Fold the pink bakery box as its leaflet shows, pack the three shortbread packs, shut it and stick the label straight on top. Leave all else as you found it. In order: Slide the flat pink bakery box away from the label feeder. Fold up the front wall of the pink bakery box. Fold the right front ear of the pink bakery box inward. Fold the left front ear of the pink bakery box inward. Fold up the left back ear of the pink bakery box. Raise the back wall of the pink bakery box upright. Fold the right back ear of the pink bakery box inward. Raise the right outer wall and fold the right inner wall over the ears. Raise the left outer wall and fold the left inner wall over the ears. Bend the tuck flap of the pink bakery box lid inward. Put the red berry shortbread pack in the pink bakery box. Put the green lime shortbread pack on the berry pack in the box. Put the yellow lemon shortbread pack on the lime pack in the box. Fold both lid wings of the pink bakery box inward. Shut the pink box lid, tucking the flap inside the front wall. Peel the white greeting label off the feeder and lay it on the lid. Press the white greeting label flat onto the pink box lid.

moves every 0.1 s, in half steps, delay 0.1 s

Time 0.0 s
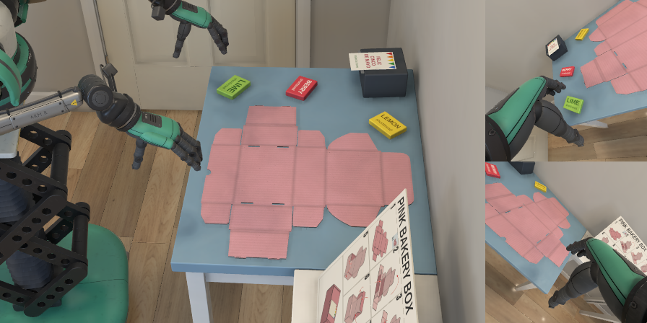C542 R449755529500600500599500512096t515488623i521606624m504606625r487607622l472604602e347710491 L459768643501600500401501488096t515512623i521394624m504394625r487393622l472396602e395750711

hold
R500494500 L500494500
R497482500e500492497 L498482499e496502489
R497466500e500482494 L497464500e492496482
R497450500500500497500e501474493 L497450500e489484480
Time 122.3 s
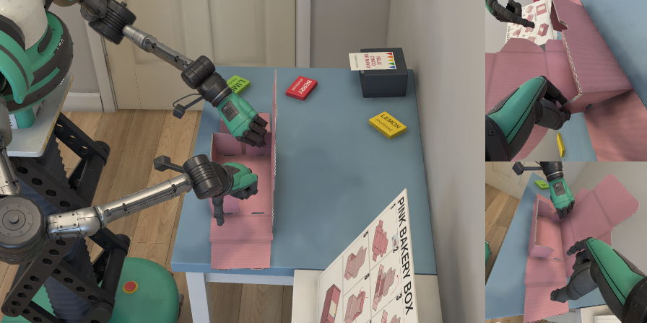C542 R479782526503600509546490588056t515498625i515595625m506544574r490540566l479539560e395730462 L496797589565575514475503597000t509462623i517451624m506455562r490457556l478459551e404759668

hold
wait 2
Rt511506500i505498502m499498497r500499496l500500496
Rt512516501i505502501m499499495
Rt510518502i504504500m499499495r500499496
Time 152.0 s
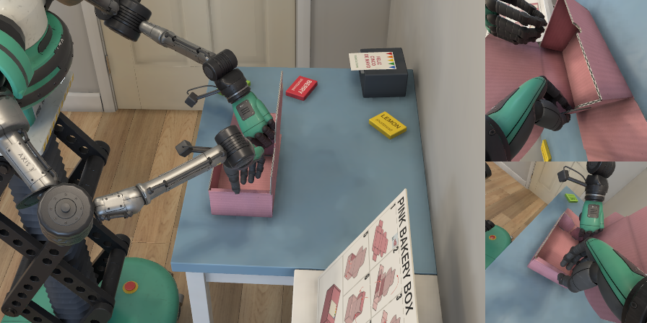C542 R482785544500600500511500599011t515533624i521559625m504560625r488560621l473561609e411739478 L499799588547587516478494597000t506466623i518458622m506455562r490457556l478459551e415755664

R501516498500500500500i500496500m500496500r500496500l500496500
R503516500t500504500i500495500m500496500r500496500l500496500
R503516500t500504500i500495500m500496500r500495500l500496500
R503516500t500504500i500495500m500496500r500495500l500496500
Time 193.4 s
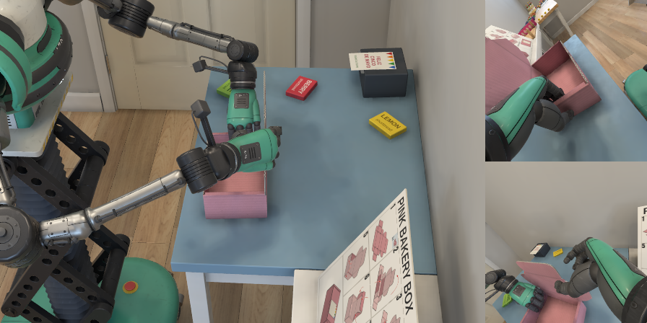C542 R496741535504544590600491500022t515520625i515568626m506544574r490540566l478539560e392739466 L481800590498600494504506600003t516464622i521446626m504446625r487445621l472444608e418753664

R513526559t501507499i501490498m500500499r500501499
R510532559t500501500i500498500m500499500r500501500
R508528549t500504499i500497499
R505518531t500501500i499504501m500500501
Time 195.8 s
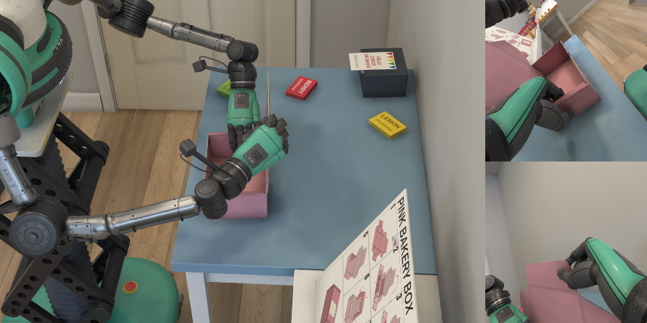C542 R500749548525520595568427497000t521541623i517552625m506544569r490540561l479539555e391766501 L481800590498600494504506600003t516464622i521446626m504446625r487445621l472444608e418753664

R487548502504492434500t494521491i505473486m500500497l500500498
R490556502504492434500t490517492m500500497r500501497l500501498
R502564501500490439500t492516492m500500497l500501498
R510568501499490443500
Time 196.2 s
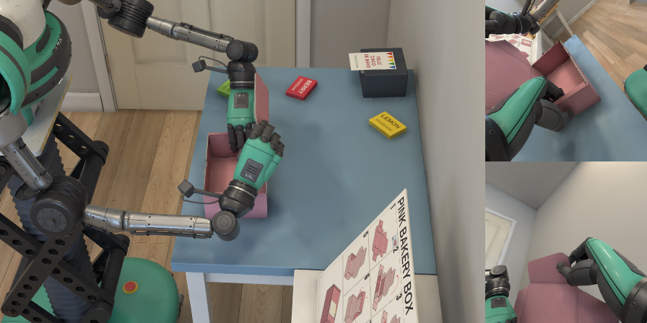C542 R497755548526505597529404497000t526550620i516557627m506544565r490541558l479540553e401764512 L481800590499600494504506600003t516464622i521446626m504445625r487444621l472444608e418753664

R513552500498492459500i506468484m500501498r499501498l500501499
hold
hold
R503510503t495517491m500500499r500501499l500501499
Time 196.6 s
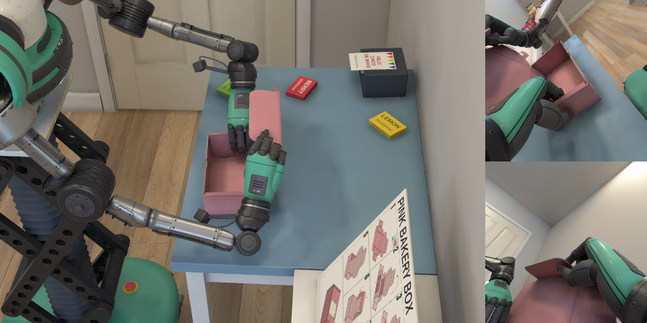C542 R498760548524499597510401496000t524547621i516558627m506545563r490542556l478541552e411758513 L481800590498600494504506600003t516464622i521446626m504445625r487444621l472444608e418753664

hold
hold
R507504501500500500500
hold
Rt496517491
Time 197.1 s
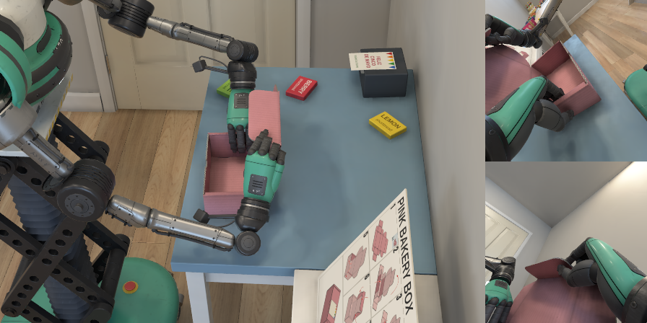C542 R497760548524497597509401495000t524547621i516557627m506545563r490543556l478542551e412758514 L481800590498600494504506600003t516464622i521446626m504445625r487444621l472444608e418753664

hold
Rt497514493i505474489
Rt499505498i502490497
Rt500499500i500501500
hold
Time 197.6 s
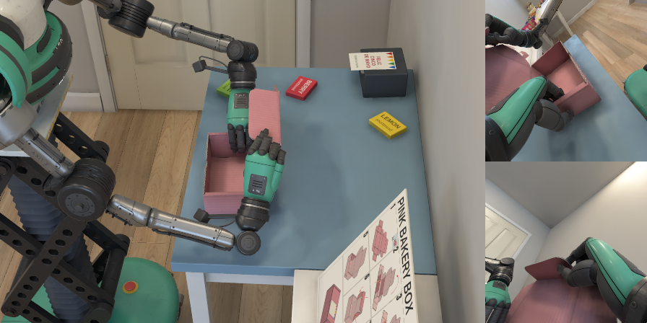C542 R498760548524497597509401495000t525547621i516559627m506545563r490543556l478542551e412758514 L481800590498600494504506600003t516464622i521446626m504446625r487444621l472444608e418753664

Rt499497500i500500499
Rt499496500i500499499
Rt499493501i500501498m500500501r500500501l500499501
Rt495490503i500501498m500499505r500500503l500498503
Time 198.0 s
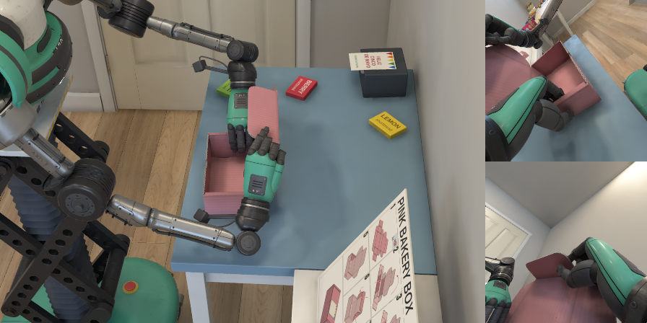C542 R498760549524498597509401495000t524544621i515565627m506545563r490543556l478542551e412758513 L481800590498600494504506600003t516464622i521446626m504445625r487444621l472444608e418753664

Rt493490503i500499497m500499504r500497505l501498506
Rt493492502i500496497m500499507r500498507l501498504
R502504494497498503500t495495501i500494498r500499504l501498507
R492504451495496503500i501493499m500501504r500499504l501499504
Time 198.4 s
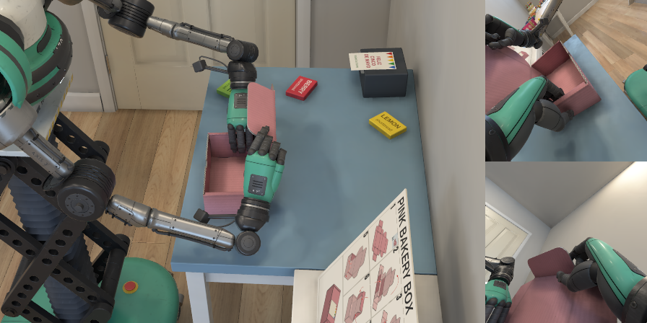C542 R498760548525498597509401496008t517533624i515569625m506543569r490540561l478540556e411759513 L481800590498600494504506600003t516464622i521446626m504445625r487444621l472444608e418753664

R482506405t499498500i501492499m500500502r500500505l500500502
R485506410t499499500i501492499m500500502r500500505l500500501
R495504456i500498500m500500502r500500503
R502502494i500502501m500500502r499500500
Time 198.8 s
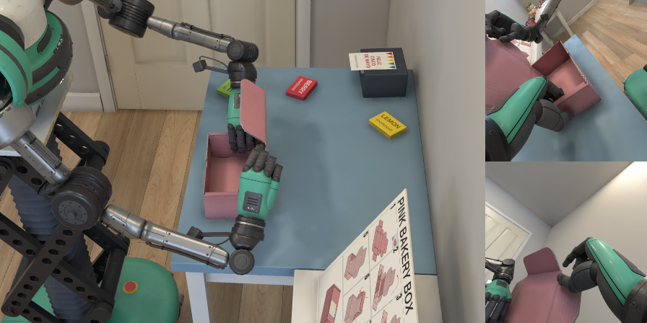C542 R494761534523500597510401498006t515531624i516561624m507543572r490540567l479539560e410758507 L481800590498600494504506600003t516464622i521446626m504446625r487445621l472444608e418753664

Rr500500499
hold
R501502496496504507500t500497500i499504500
R495500488491516519500 L502526501
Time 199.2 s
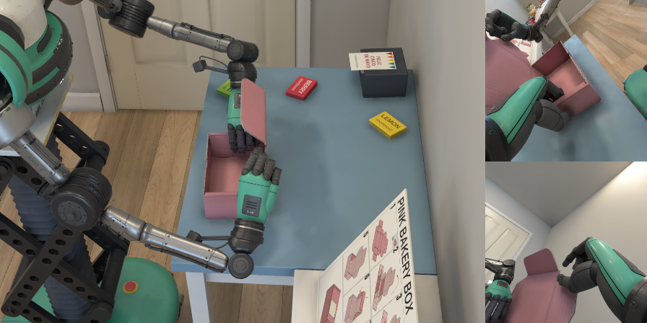C542 R494761534523501597511401498008t515531624i516563625m507543574r490540566l479539560e409759506 L481800590498600494504506600003t516464622i521446626m504445625r487444621l472444608e418753664

R487500481487528531500 L500524503
R481498476482536540500e369550480 L500522503
R479496472479542545500e362534471 L502520501
R478492470475542550500 L502518501
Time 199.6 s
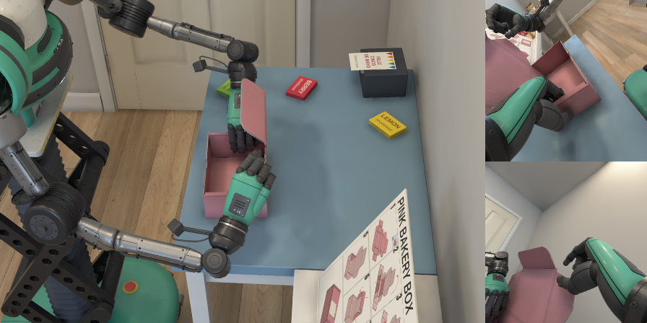C542 R492761530539519590533406505012t515528624i515566625m507543574r490540566l479539560e385768502 L481800590498600494504506600003t516464622i521446626m504445625r487444621l472444608e418753664

R479490469473538553500 L502516501
R482492472469524555500
R485496474466508555500 L502516501502502501500
R491506477460492558500 L502516501500504500500
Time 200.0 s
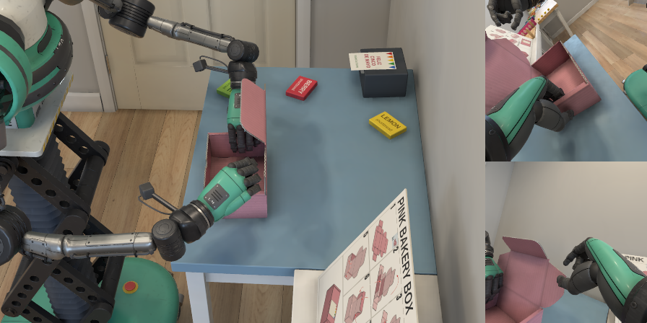C542 R487761523544552573566426513012t515528624i515566625m507543574r490540566l479539560e369761483 L481800590498600494504506600003t516464622i521446626m504445625r487444621l472444608e418753664

R494520476458484561500 L502516501500506500500
R496530478458482564500 L502516501500506500500
R496536478458482564500 L502516501502506501500
R496532480462482557500 L502516501500506503500
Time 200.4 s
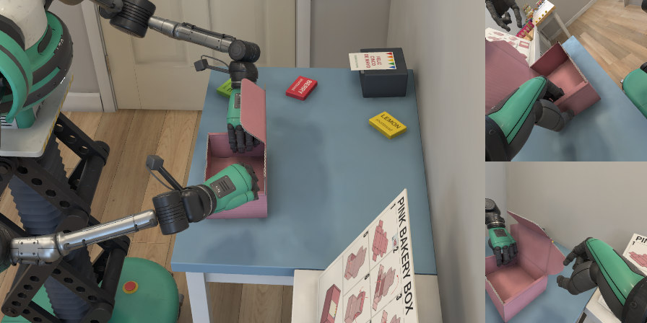C542 R484766519508583556586466538012t515528624i515566625m507543574r490540566l479539560e381742465 L481800590498600494508506600003t516464622i521446626m504446625r487445620l472444608e419753663

R497528485468486546500 L502516501499506502500
R499518492480490530500 L500516503500504500500
Li498522489r501502500
R501502498497498503500
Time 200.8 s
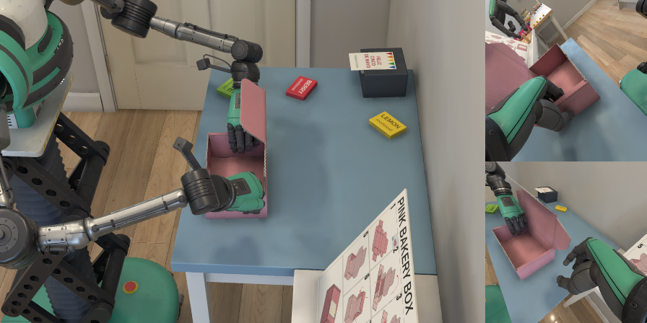C542 R482771515479590538587499549012t515528624i515566625m507543574r490540566l479539560e391738465 L481800590498600494511506599003t517463622i521445626m504446625r488446620l472444608e420753663

hold
hold
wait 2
R503500503
R502498504
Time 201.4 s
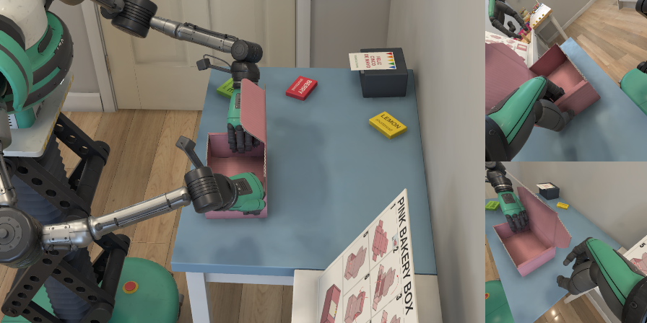C542 R482771515479590538587500549012t515528624i515566625m507543574r490540566l479539560e391738465 L481800590498600494511506599003t517464622i522446626m504446625r488446621l472444608e420753663

hold
Lt501470485r500502499
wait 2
L500512503
L500508503
L500504503
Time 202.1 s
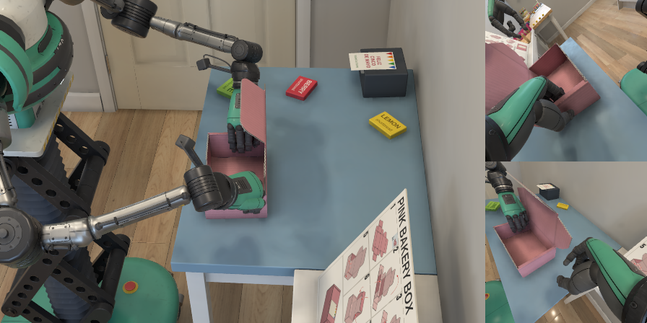C542 R482771516479590538587500549012t515528624i515566625m507543574r490540566l479539560e391738465 L481800590498600494511506599003t517464622i522445626m504446625r488446620l472444608e420753663

L500502503
hold
R500500500
L500502500
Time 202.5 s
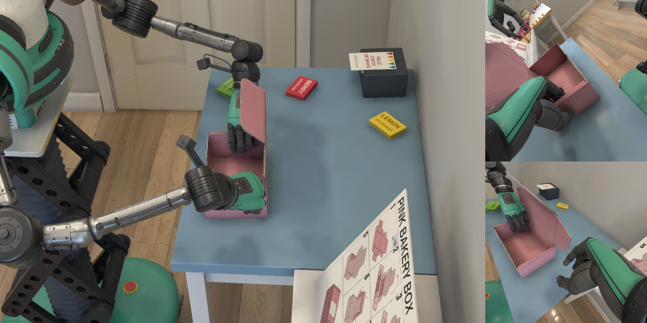C542 R482771516479590538587500549012t515528624i515566625m507543574r490540566l479539560e391738465 L481800590497600495511506599003t517464622i522445626m504446625r488446621l472444608e420753663

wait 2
B502501500
B508504500
L502502501 B516509500
B525514500
